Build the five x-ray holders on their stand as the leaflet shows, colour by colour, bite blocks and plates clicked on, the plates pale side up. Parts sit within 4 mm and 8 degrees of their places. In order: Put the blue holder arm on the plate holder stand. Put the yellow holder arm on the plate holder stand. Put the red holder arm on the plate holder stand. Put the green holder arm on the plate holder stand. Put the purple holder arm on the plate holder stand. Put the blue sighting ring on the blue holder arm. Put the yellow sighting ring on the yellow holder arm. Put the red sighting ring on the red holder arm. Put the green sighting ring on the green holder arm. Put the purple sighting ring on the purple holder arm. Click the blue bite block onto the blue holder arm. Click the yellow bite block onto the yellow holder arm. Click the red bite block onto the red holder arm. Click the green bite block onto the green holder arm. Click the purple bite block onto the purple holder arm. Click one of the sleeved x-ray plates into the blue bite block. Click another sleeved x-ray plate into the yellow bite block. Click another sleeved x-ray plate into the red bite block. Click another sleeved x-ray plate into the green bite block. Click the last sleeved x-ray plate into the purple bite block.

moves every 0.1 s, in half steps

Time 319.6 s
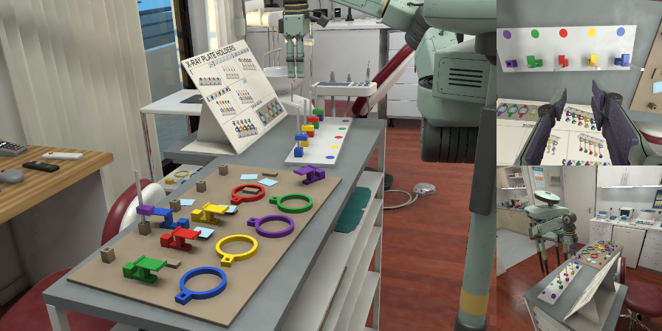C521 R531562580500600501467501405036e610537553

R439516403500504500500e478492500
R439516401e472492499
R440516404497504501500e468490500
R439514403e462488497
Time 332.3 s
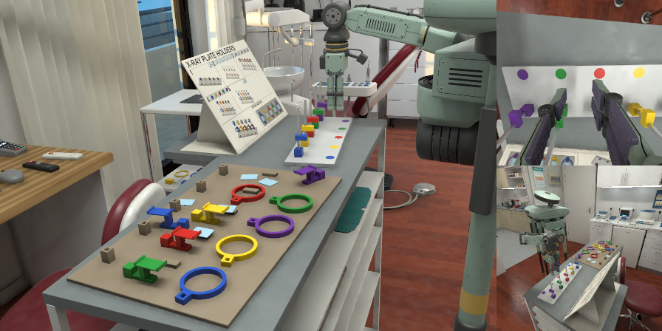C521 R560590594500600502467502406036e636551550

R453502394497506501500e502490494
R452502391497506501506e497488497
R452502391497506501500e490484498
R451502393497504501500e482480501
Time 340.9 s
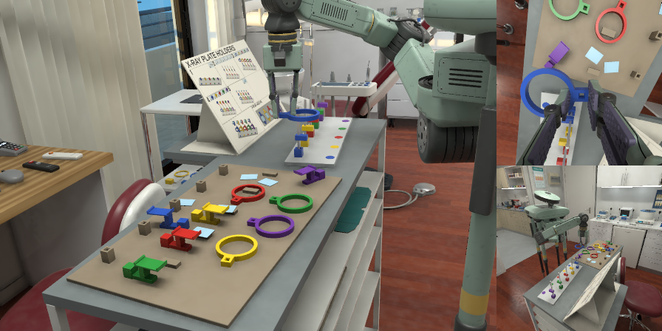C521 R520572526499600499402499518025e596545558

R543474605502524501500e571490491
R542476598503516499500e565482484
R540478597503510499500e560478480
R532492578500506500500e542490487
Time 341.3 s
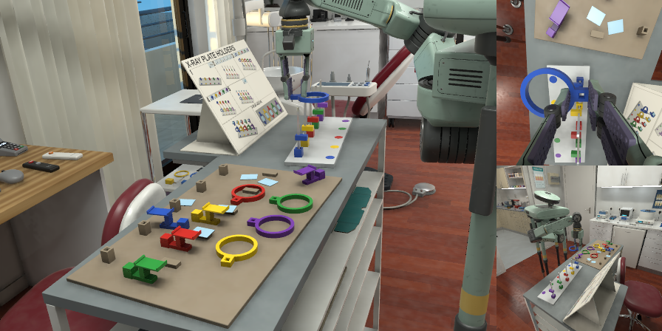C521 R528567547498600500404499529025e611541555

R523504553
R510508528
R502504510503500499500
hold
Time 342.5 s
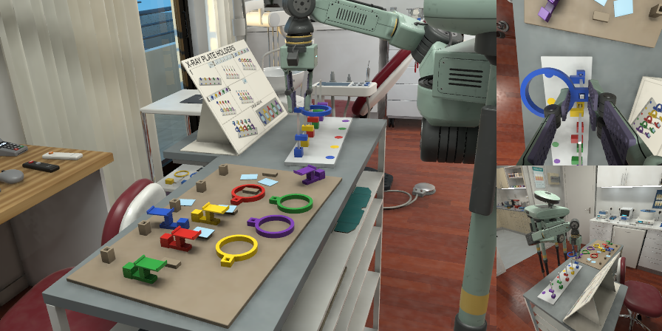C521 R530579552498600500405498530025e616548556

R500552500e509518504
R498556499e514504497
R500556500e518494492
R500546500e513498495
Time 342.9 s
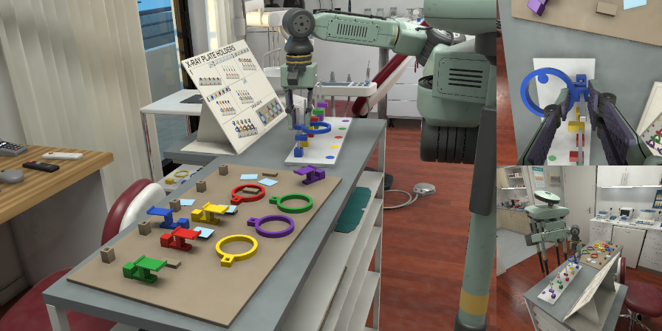C521 R530591552498600500405498530025e618549556

R500532500e509506499
R500516500
hold
R500502500
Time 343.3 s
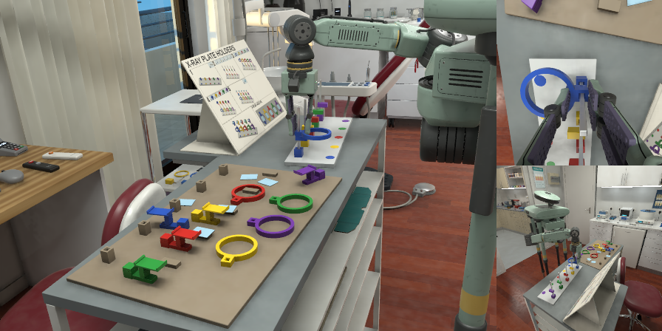C521 R530594552498600500405498530025e620550556

hold
R500502500500500500517
hold
hold
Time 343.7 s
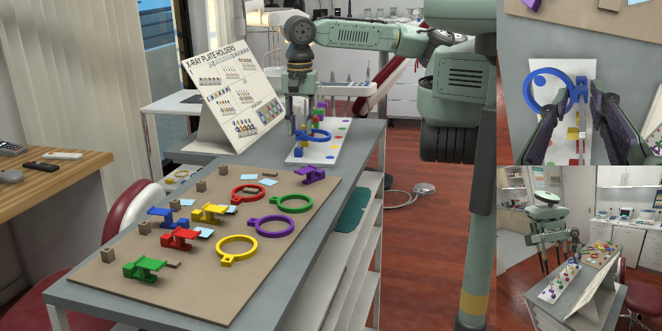C521 R530594552498600500405498530035e620550556

hold
hold
hold
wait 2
R498478495
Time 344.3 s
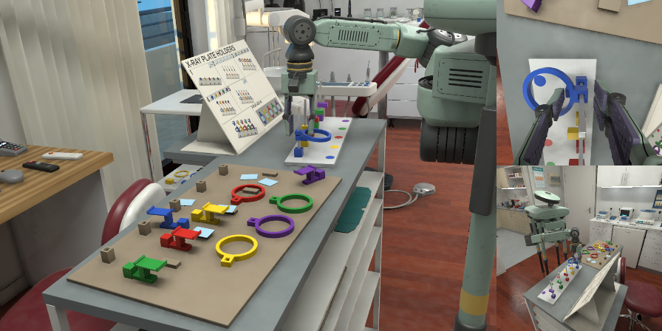C521 R530594552498600500405498530042e620550556

R495460487500498500500
R485460457500494500500
R474476426500490500500
R464490405499482497500e452472502
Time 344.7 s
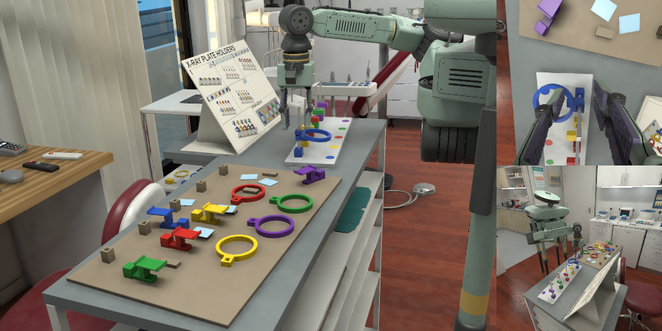C521 R526587541498600500403498524042e615546556

R461500397499472497500
R465506403500466500500
R467508408500462500500
R468508411498460499500
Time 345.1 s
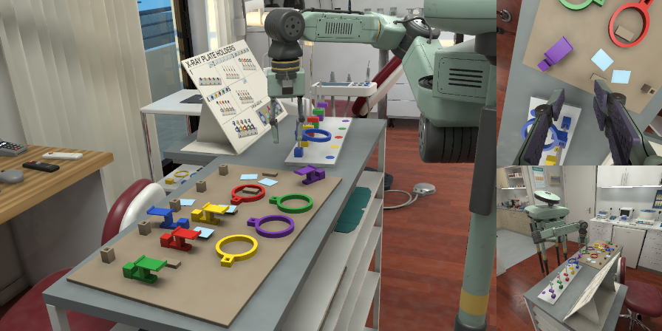C521 R519587523498600500400498503042e602543557

R467506413498460499500
R466506414497460501500e428492496
R467506413500460500500
R469506413500462500500
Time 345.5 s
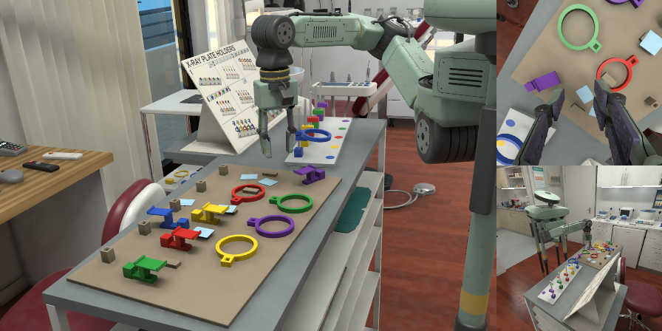C521 R512589502499600500404499471042e587541556

R467508413500460500500
R467508413498460499500
R468506415498462499500
R469504413499462502500e408514472
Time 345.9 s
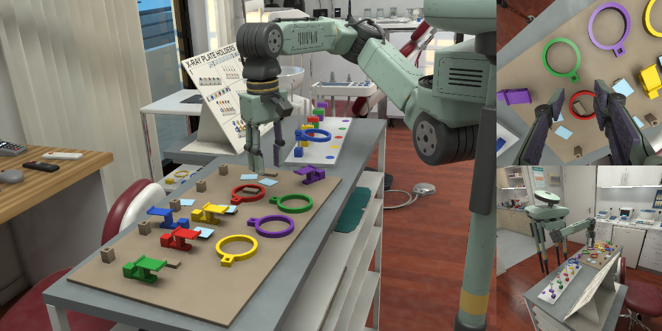C521 R505590484500600500417500445042e568541551

R468506415499462502500e402528470
R466508414500462500500e405524463
R468508415500462500500e413510453
R467506413500460500500e420502447
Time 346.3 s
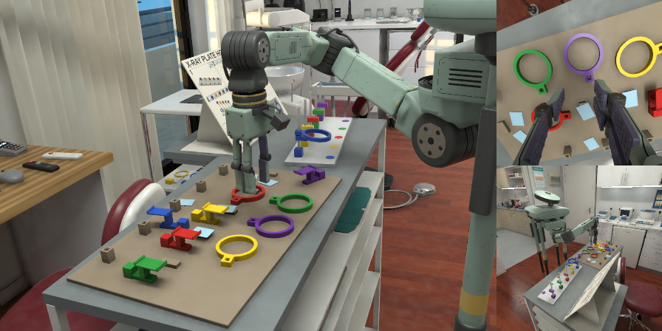C521 R499592465500600500436500424042e548545543

R467506413500460500500
R466506410499462502500
R466506406499462502500
R464508400499468502500
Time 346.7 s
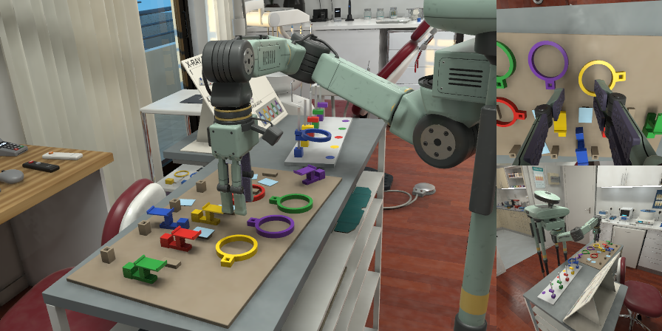C521 R492593446500600501459501409042e532546529

R462512400499476502500e436502415
R468518415499486502500e452502428
R479522441499494502500e469504450
R489516469
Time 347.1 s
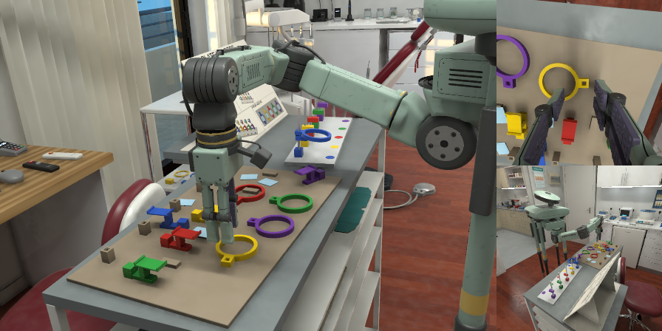C521 R486597430500600501468501405042e521546513

hold
hold
hold
hold
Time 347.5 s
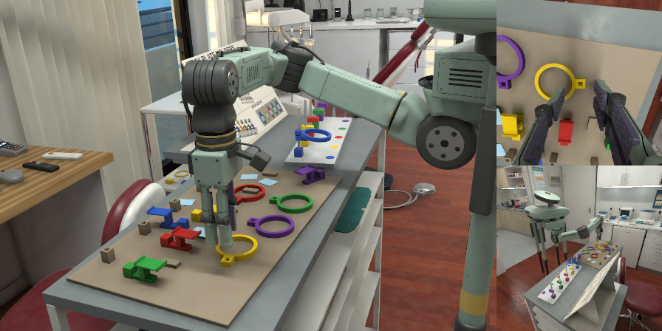C521 R486597430500600500468500405042e520547512

R499520502
R501540503
R501550503
R500546500
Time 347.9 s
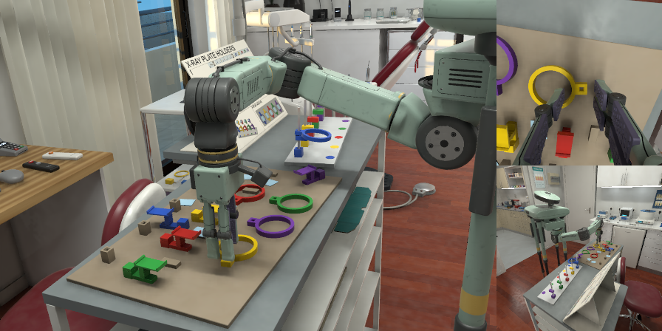C521 R486604430500600500468500405042e519550514

R500538500
R500526500
hold
hold
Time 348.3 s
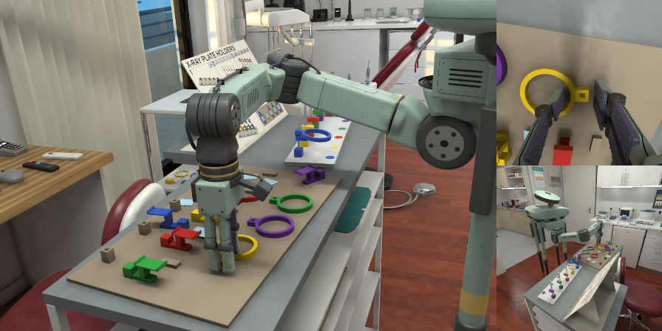C521 R486610430500600500468500405042e519553514

hold
R500500500500500500476
hold
hold
hold
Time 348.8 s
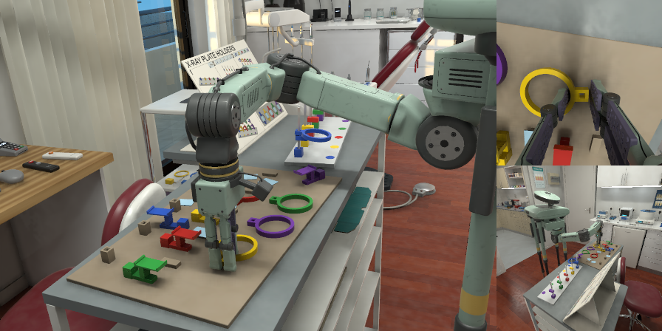C521 R486610430500600500468500405028e519553514

hold
hold
hold
R500500500500500500491
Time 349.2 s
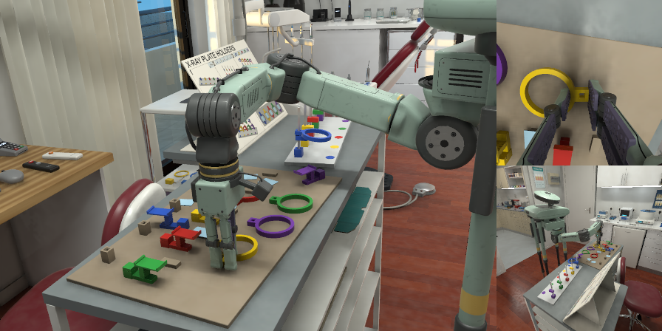C521 R486610430500600500468500405025e519553514

hold
hold
hold
hold
R504478510e510484508
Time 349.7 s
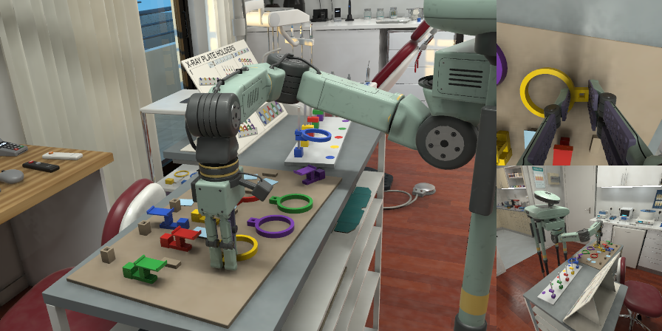C521 R486610430500600500468500405025e519553514

R511456526e521474522
R522448557500506500500e539472547
R531456582501512498500
R535462597501518498500
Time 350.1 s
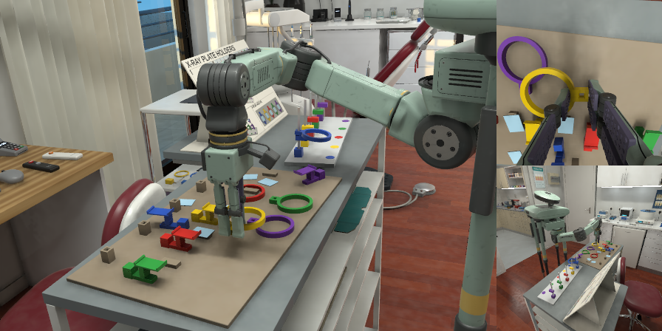C521 R491599443499600500462500407025e526548523

R538466602499524497500
R538470600501532498500e581484575
R538472602500538500500
R537472598500538500500
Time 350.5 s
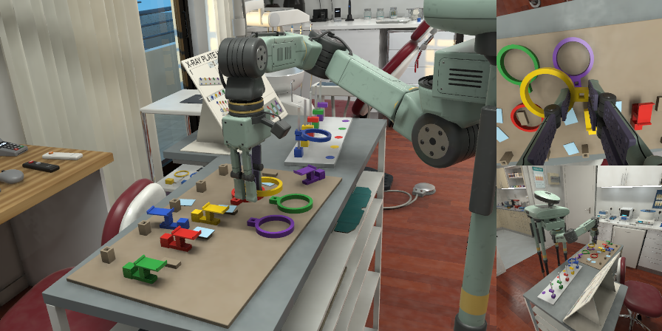C521 R498593464499600499442499419025e543546540

R537472598501538498500
R535472597501538498500
R535472597501538498500e595490542
R535472597500540500500
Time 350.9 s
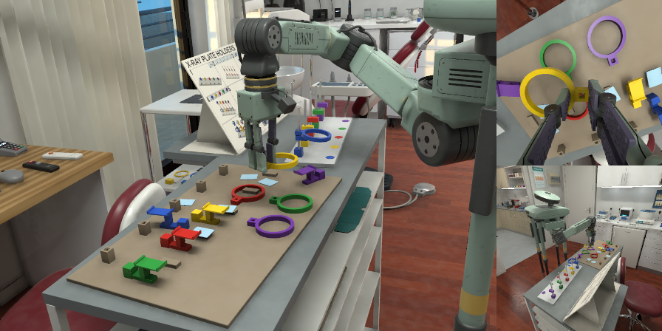C521 R506587485499600499422498438025e562545551

R535472597500540500500
R536472595500538500500
R535472597501538498500
R535472597503538499500
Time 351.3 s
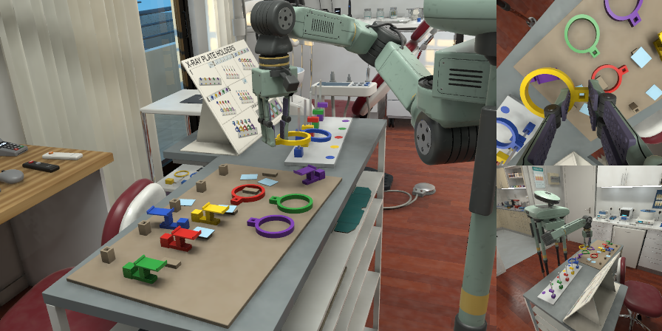C521 R513581505498600499407498462025e582546557

R535472597503538499500
R535470597500538500500e579496503
R536472595500538500500e574496498
R535472597502538501500e568494494
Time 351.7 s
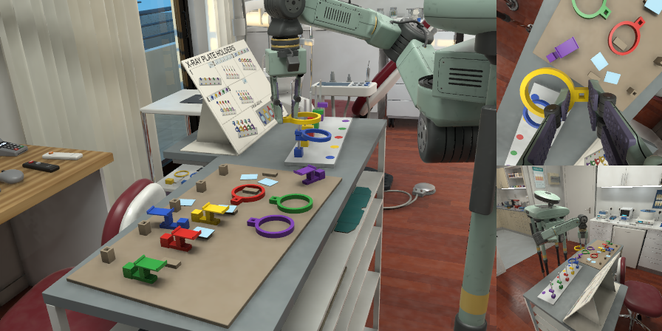C521 R521575526498600500401498489025e599545558

R535472597502538501500
R535472597502538501500
R535472597502536501500e553476481
R536470600502532501500e553462472
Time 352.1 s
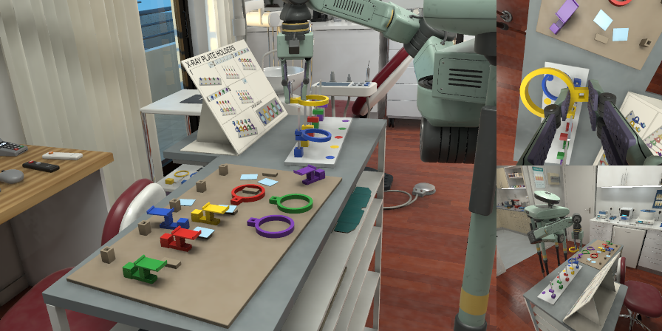C521 R528569547497600501401497516025e611544556

R536472600503528499500e540472478
R536480602502520501500e528494490
R535490599500514500500e520506498
R529508577
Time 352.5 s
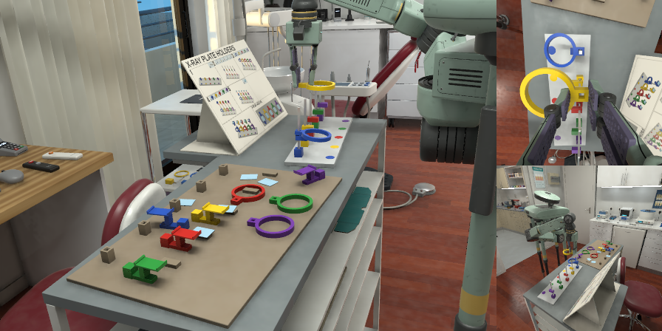C521 R535565567497600500405497530025e618541553

R518524546503502499500
R508522523
hold
hold
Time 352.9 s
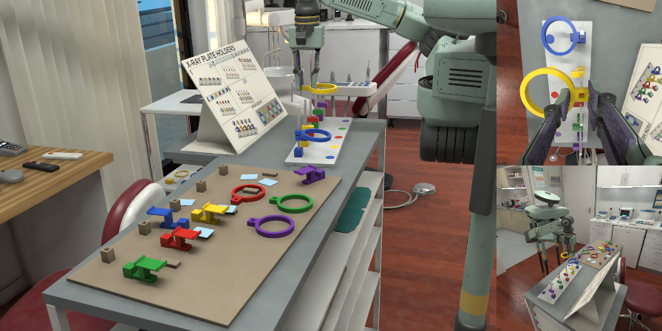C521 R537569572497600502405497530025e620544554

hold
R498518499
R498534499499500502500
R498536499
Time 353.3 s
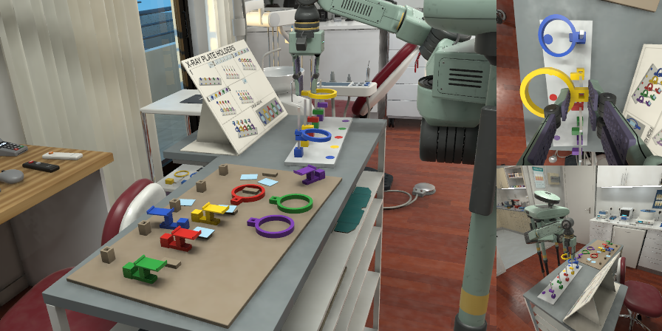C521 R537573571497600502405496530025e620546554

R500528500
R500526500
R500528500e509508499
R498540499e513498495
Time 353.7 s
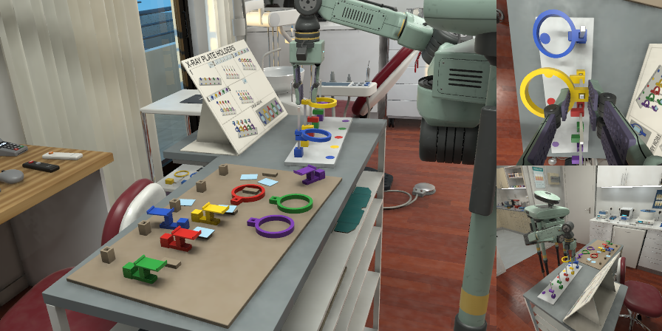C521 R536579571497600502405496530025e622549555

R498550499e516494492
R497558501e514504497
R499558502
R499546502
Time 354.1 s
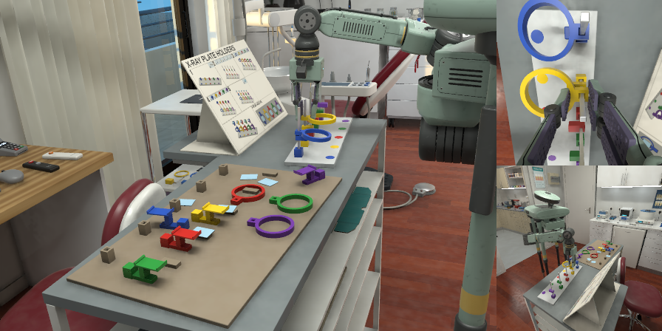C521 R536591572497600502405496530025e624550555

R500532500
R498516499
hold
R500502500
hold
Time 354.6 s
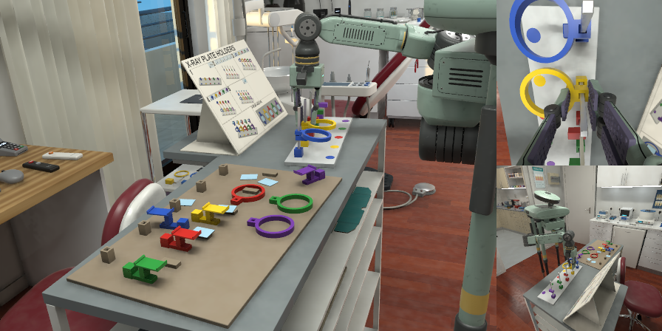C521 R536594572497600502405496530025e625552555

R500502500500500500517
hold
hold
hold
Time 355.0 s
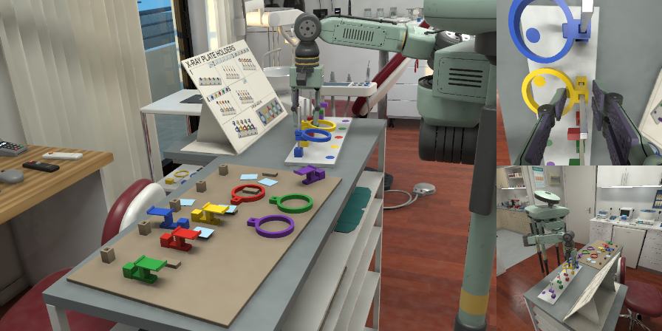C521 R536594572497600502405496530041e625552555

hold
hold
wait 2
R497478497
R492460492500498500500
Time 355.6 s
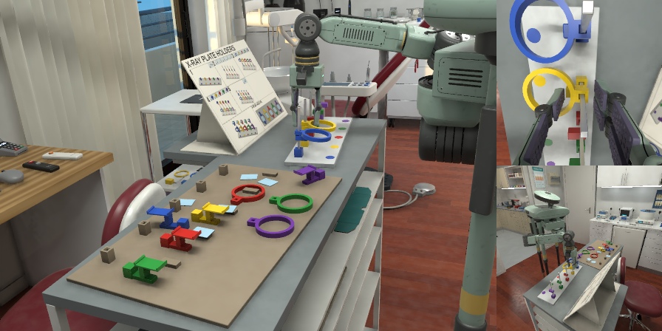C521 R536593571497600502405496530042e625552555

R468460478500484500500
R444476462500468500500e450484510
R435490458500452500500e444494514
R441498460500438500500e446506516
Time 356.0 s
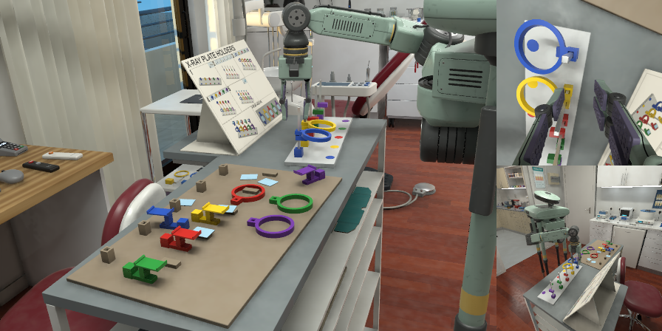C521 R526587565496600501400496509042e616549557

R453504467500432500500e452518517
R460504472500432500500e455518514
R462504476500432500500e457512510
R464504476500432500500e465488501
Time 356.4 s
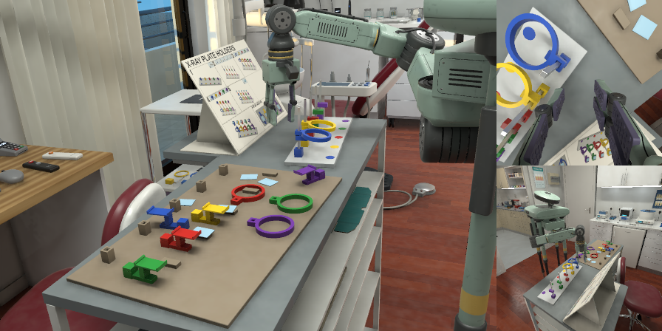C521 R517587558497600499408497460042e606552560

R465504475500432500500e468488500
R465502475500432500500e464502504
R464504472500430500500e456514508
R466506473500432500500e458516506
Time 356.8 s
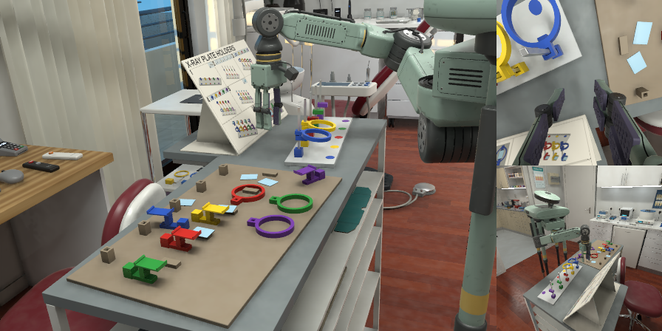C521 R510588553498600498439497421042e598551560

R468504472502432501500e463498500
R469502470502432501500e472484495
R470502468500432500500e467492497
R473504467500432500500e465508501
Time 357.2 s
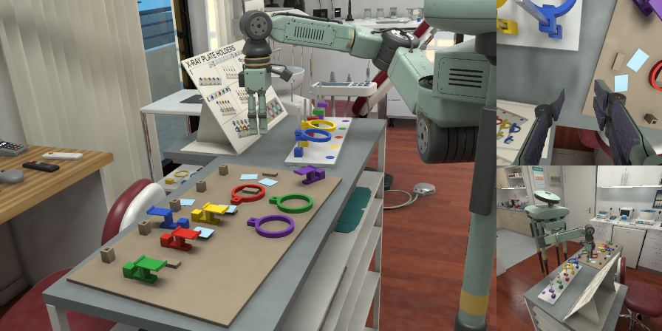C521 R503589546499600498484497401042e590550560

R474506468500432500500e464516502
R473504465502430501500e469496496
R476504464502432501500e473482491
R479504461500432500500e473490493
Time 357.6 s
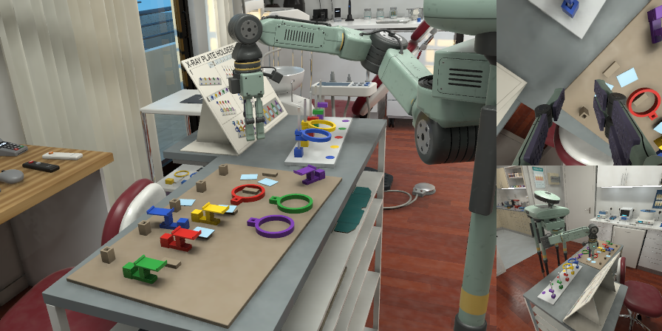C521 R498590539500600498534498406042e584550559

R479504461500432500500
R481504462500432500500
R484504461500432500500e470512498
R486504460499432502500e482486492
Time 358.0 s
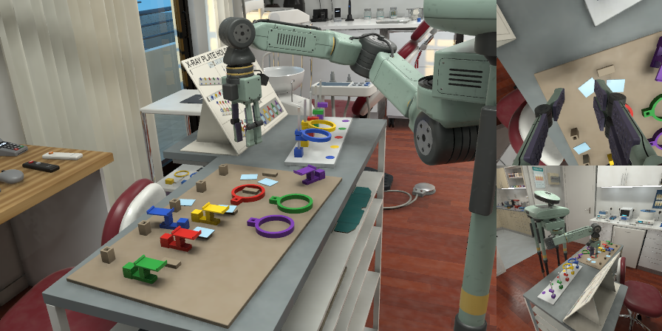C521 R495591532501600499571498429042e577552558

R487504458499432502500e482484490
R487502458499432502500e476500494
R489504459500432500500e471514497
R492504458502430501500e471514497
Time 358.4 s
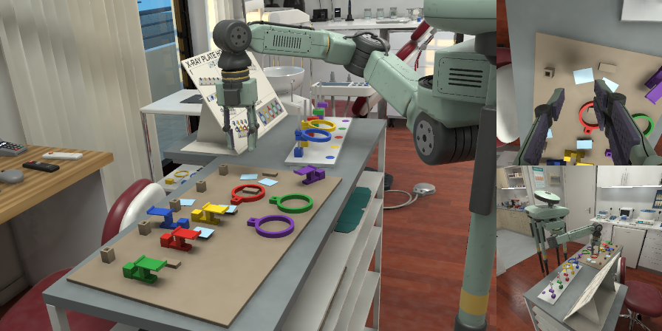C521 R492591522501600499597499478042e572551557

R494504456502432501500e481498494
R494504456499432502500e484486491
R496504457498432499500e483494493
R496504457500432500500e476508494
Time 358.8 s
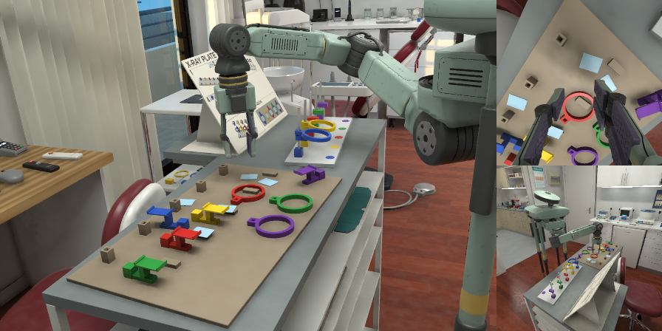C521 R491592513501600500596499527042e568551555

R496504453499430502500e470516494
R496504448499434502500e468518493
R495506435500434500500e465498485
R492510425500438500500e464480478
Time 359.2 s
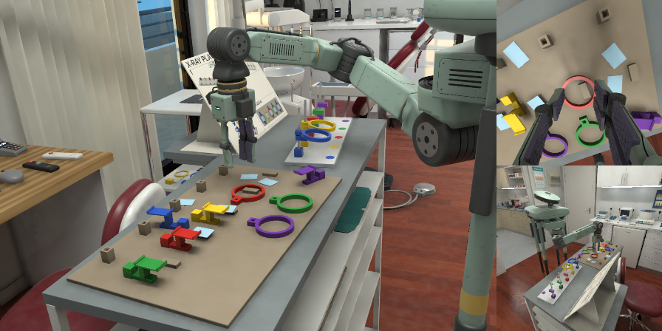C521 R490593501500600500571500570042e561553553

R494518430498458499500e465484479
R496522446498480499500e470504488
R498518469e481510494
R498506490499498502500e494504498
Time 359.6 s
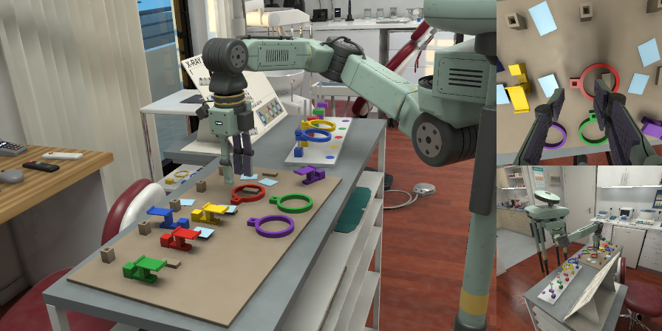C521 R489597490501600500555500583042e555551550

R500500500
hold
R500504500
R500520500
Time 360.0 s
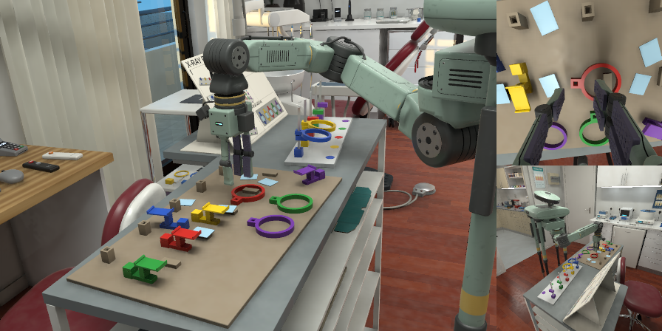C521 R489597490500600500555500583042e555552550

R499538502
R499548502
R499546502e501520507
R502536501e501508503
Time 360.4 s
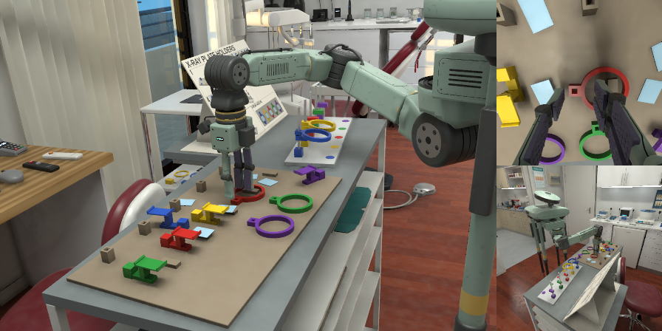C521 R489606490500600500555500583042e555556551

R502526501e499508502
R500514500
hold
hold
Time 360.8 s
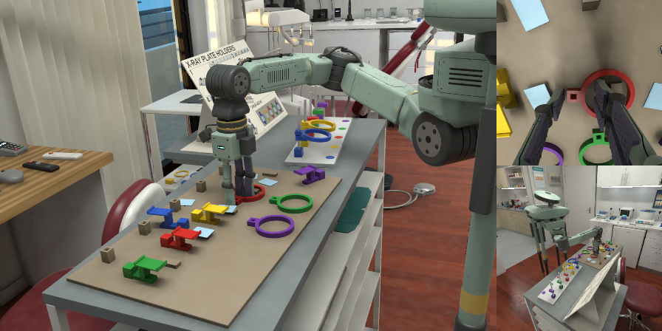C521 R489610490500600500555500583042e555557552

R501500498500500500483
hold
R500500500
hold
